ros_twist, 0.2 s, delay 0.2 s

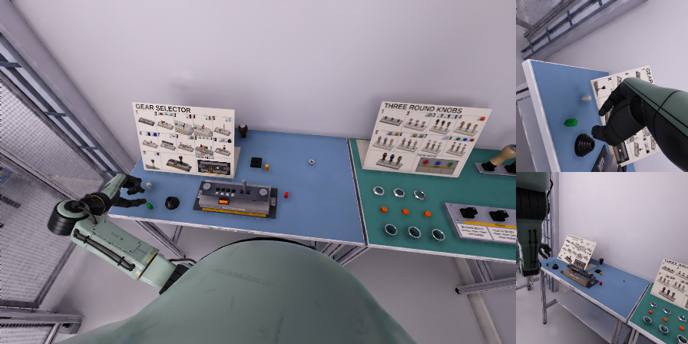R 438 486 952, 32 -40 -86, 87 48 11, 13, tips 20 34 149, 21 79 150, 8 52 90, -13 48 80. Base. Camera 101 10 1647, 58 6 -81, 11 -99 0

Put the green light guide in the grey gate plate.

twist: {linear: {x: 0.000, y: 0.002, z: -0.038}, angular: {x: 0.00, y: 0.00, z: 0.00}}
gripper: {position: 0.013}
thumb: {thumb_x: 0.000, thumb_y: 0.000, thumb_z: 0.000}
index: {index_x: 0.000, index_y: 0.000, index_z: 0.000}
middle: {middle_x: 0.000, middle_y: 0.000, middle_z: 0.000}
ring: {ring_x: 0.000, ring_y: 0.000, ring_z: 0.000}
cmd_vel: {linear: {x: 0.000, y: 0.000}, angular: {z: 0.00}}
